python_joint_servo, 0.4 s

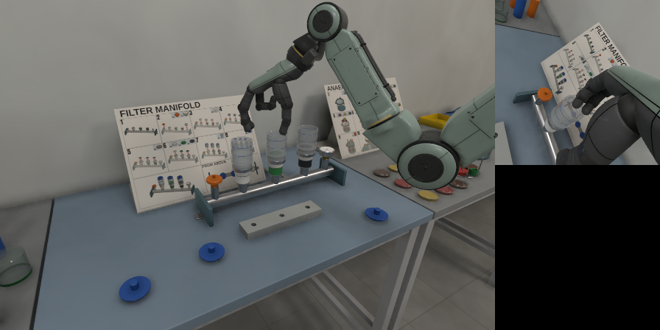R joints 0 28 114 8 -106 -9, 658 43 250, 0 0 -100, 97 22 0, 70, tips 20 11 149, 30 101 150, 8 101 149, -13 49 79. Torso joints 662. Camera 293 628 473, 53 -73 -43, -81 -58 0
arm.servo_j([0.006, 0.484, 1.996, 0.142, -1.845, -0.151])
arm.gripper.move(0.070)
arm.move_thumb(0.020, 0.011, 0.149)
arm.move_index(0.030, 0.101, 0.150)
arm.move_middle(0.008, 0.101, 0.149)
arm.move_ring(-0.013, 0.049, 0.079)
torso.move(0.662)

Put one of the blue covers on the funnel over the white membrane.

arm.servo_j([-0.164, 0.440, 1.986, 0.081, -1.783, -0.094])
arm.move_thumb(0.020, 0.012, 0.149)
